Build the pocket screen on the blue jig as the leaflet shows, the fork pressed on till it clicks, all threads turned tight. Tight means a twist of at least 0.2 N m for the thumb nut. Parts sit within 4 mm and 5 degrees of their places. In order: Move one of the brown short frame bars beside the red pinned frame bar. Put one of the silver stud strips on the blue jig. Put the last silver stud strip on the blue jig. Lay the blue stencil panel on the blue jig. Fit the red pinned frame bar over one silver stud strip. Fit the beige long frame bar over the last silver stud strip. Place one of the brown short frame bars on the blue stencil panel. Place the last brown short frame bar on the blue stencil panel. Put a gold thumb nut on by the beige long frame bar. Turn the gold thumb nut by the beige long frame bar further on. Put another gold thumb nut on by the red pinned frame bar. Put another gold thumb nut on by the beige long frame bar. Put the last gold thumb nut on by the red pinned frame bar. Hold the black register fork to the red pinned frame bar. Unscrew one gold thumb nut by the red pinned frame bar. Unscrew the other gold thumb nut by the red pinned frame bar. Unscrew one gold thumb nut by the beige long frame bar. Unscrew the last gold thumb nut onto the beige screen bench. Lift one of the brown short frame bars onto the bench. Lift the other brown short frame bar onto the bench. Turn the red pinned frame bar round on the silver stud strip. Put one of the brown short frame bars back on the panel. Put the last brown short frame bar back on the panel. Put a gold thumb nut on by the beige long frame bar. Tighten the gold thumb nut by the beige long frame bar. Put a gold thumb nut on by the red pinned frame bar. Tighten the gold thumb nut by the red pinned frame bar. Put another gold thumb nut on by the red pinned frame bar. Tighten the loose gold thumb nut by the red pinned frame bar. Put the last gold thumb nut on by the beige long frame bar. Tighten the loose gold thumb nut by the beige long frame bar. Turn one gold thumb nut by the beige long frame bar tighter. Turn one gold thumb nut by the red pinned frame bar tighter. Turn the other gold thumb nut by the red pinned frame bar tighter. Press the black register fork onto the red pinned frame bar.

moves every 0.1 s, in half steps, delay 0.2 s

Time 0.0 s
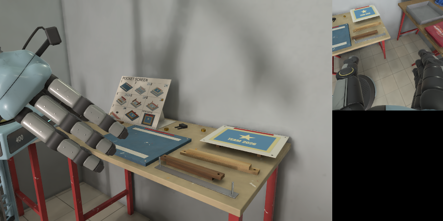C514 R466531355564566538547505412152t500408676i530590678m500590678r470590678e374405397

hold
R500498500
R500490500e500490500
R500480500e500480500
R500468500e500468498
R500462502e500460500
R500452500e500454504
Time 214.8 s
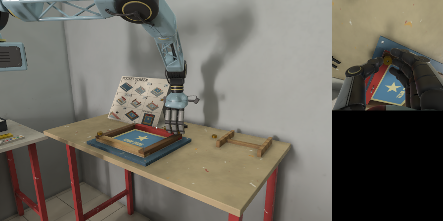C514 R510589522499600498470498405023t500476676i530516676m500523679r470516677e482462427

Rt500494500m500503500r500508501
Rt500498500i500505501
Ri500503500
Ri500502500
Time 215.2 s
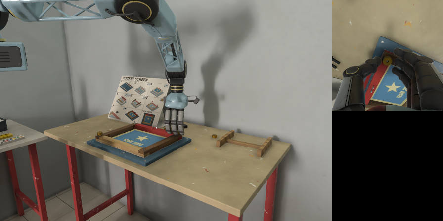C514 R510589521499600498470498405035t500470676i530524678m500528679r470525678e482462427

Rr500501500
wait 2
R504480500
R512462503e499484494
R539456511505504491500e499478494
R570468518510510481500e499488494
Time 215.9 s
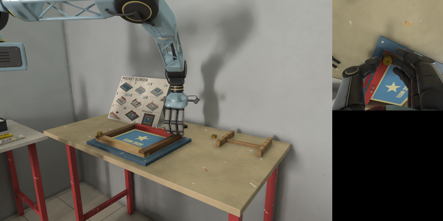C514 R511588522499600498470498405035t500470676i530527678m500528679r470527678e482461427

R598482524518514470500
R610496527522516464500
R614500527515518478500
R613500529504520498500
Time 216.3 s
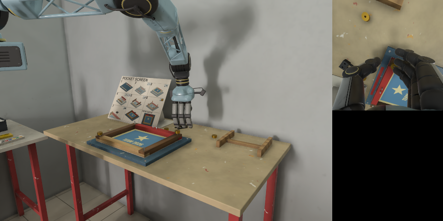C514 R523581525511599504465508407035t500470676i530527678m500528679r470527678e482458425

R595506527496516514500
R572512521494510519500
R555514514492508519500
R549518512492508519500
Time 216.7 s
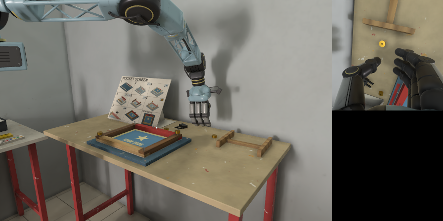C514 R545581531516599507454513412035t500470676i530527678m500528679r470527678e483464434

R539538513492508515500
R527554507495506511500
R514554504
R506542503498502500500
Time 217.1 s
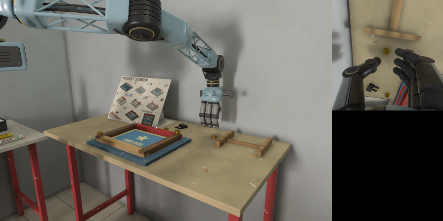C514 R555586533502600501448502414035t500470676i530527678m500528679r470527678e482476451

R502522500
R498508502
hold
hold
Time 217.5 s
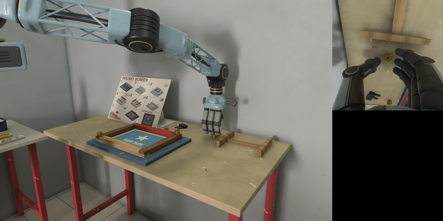C514 R557595534499600500447499415035t500470676i530527678m500528679r470527678e480484459

hold
R500504500
R498508498
R498512498
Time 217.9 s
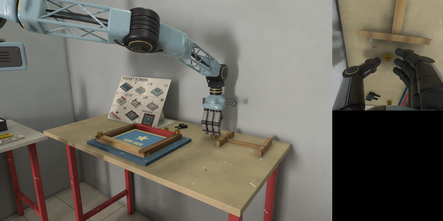C514 R557595534500600500447499415035t500470676i530527678m500528679r470527678e480483459

R500512500
R500510500
R500510500
R500510498
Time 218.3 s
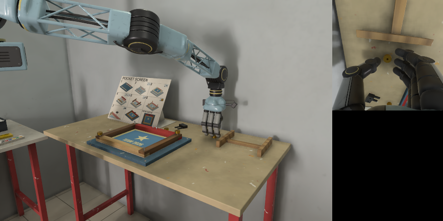C514 R557597534500600500447499415035t500470676i530527678m500528679r470527678e480485459

R500512500
R500512500
R500512500
R500510500
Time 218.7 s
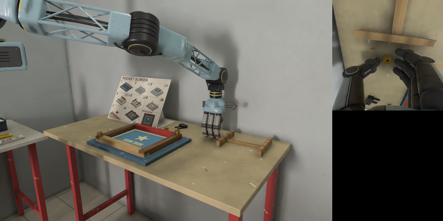C514 R557599534500600499447499415035t500470676i530527678m500528679r470527678e480486460

R500500500
hold
hold
hold
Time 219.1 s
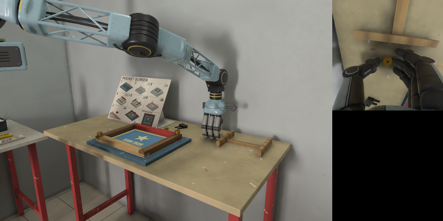C514 R557600534500600500447500415034t500470676i530527678m500528679r470527678e479487460

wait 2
Rt500501499m500498499
R498500500t500505499i500497500m500495499r500496500
Rt500506500i500495500m500494500r500495500
Rt500504500
Rt500504500i500495500m500495500r500495500
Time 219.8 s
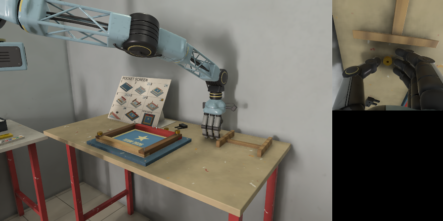C514 R557600534500600500447499415030t500472676i530526678m500525678r470526678e479487460

Rt500501500i500495500m500496500r500495500
Rt500502499i500499500m500498499r500499500
Rt500506498i500499499m500496498r500499499
Rt500511496i500498498m500494497r500498498
